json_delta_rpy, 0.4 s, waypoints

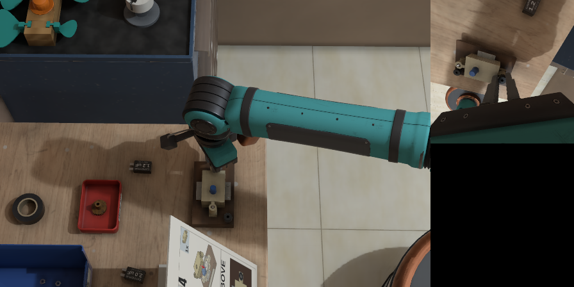R 725 -226 67, 0 0 -100, 46 -89 0, 16. Camera 719 407 1363, 0 -46 -89, -100 3 -2

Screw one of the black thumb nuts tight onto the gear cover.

{"arm": {"position": {"x": 0.6, "y": 0.1, "z": -0.5}, "rotation": {"roll": 0.1, "pitch": 0.2, "yaw": 0.0}, "grip": 0.28}}
